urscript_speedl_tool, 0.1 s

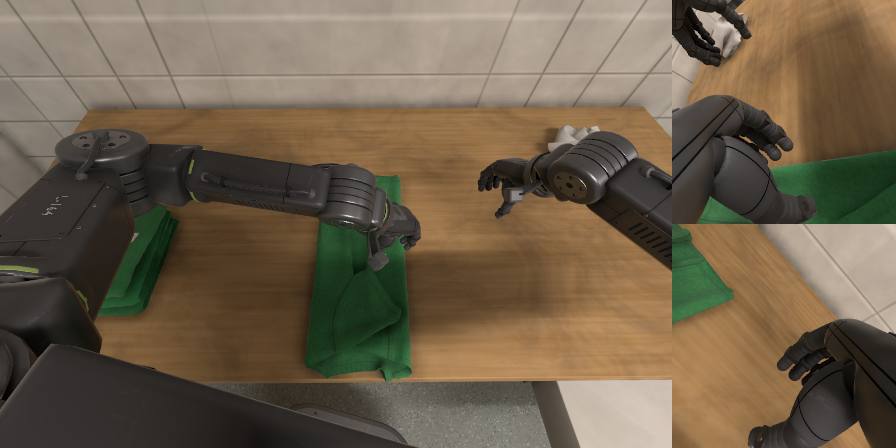R 289 467 380, 0 100 0, -15 0 99, 51, tips 13 7 104, 18 71 105, 3 71 105, -11 72 102, -24 73 92. L 102 498 292, -3 100 -1, -90 -2 -44, 41, tips 13 -12 105, 18 -66 106, 3 -67 105, -11 -67 102, -23 -68 92. Base. Head 14 55. Camera 1410, 0 82 57, 100 0 0

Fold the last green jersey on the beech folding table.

speedl(in_tool([0.000, 0.000, 0.000, 0.00, 0.00, 0.00]), a=5) # right
rq_move(91) # right
set_thumb([0.000, 0.000, 0.000]) # right
set_index([0.000, 0.000, 0.000]) # right
set_middle([0.000, 0.000, 0.000]) # right
set_ring([0.000, 0.000, 0.000]) # right
set_little([0.000, 0.000, 0.000]) # right
speedl(in_tool([-0.151, 0.009, -0.014, 0.05, 0.02, -0.58]), a=5) # left
rq_move(109) # left
set_thumb([0.000, 0.000, 0.000]) # left
set_index([0.000, 0.000, 0.000]) # left
set_middle([0.000, 0.000, 0.000]) # left
set_ring([0.000, -0.009, 0.000]) # left
set_little([0.000, -0.016, 0.000]) # left
set_base([0.000, 0.000, 0.00])
set_head([0.00, 0.00])
